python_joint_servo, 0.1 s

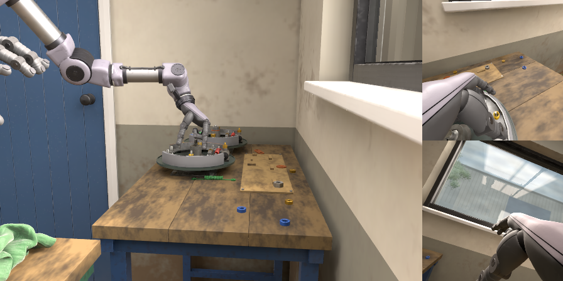R joints -37 8 140 6 -20 19, 381 -256 310, 70 26 -67, 71 -17 68, 96, tips 15 -12 123, 26 105 124, 5 106 125, -16 106 122, -40 102 103. L joints 22 30 65 61 -70 -14, 533 406 108, -19 -45 -87, -98 13 14, 47, tips 15 -6 127, 24 -91 128, 5 -44 74, -11 -40 66, -27 -38 59. Torso joints 618. Base. Camera 716 -780 346, -10 98 -19, 99 10 0
right.servo_j([-0.649, 0.144, 2.449, 0.102, -0.345, 0.328])
right.gripper.move(0.096)
right.move_thumb(0.015, -0.012, 0.123)
right.move_index(0.026, 0.105, 0.124)
right.move_middle(0.005, 0.106, 0.125)
right.move_ring(-0.016, 0.106, 0.122)
right.move_little(-0.040, 0.102, 0.103)
left.servo_j([0.380, 0.517, 1.141, 1.067, -1.226, -0.246])
left.gripper.move(0.047)
left.move_thumb(0.015, -0.006, 0.127)
left.move_index(0.024, -0.091, 0.128)
left.move_middle(0.005, -0.044, 0.074)
left.move_ring(-0.011, -0.040, 0.066)
left.move_little(-0.027, -0.038, 0.059)
torso.move(0.618)
base.move(0.000, 0.000, 0.000)

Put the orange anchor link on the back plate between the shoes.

left.gripper.move(0.071)
left.move_thumb(0.015, 0.011, 0.123)
left.move_index(0.026, -0.105, 0.125)
left.move_ring(-0.011, -0.041, 0.065)
